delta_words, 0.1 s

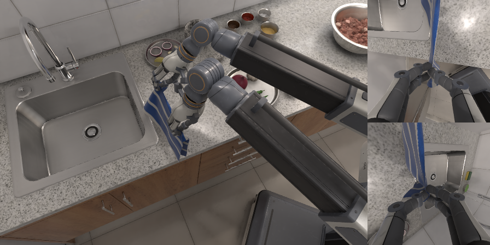R -94 671 500, -60 79 -14, -73 -61 -30, 0, tips 0 -9 145, 12 3 146, -12 2 147. L -25 671 333, -28 96 -7, 88 28 39, 0, tips 0 8 145, 12 -3 147, -12 -4 146. Camera 858, -1 88 47, 100 1 0

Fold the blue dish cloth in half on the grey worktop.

R right 33 down 17 away 23 tipaway 2 tipright 3t500515493i500490495m500487493 L right 32 down 16 away 23 tipaway 0t500484492i500514493m500511495
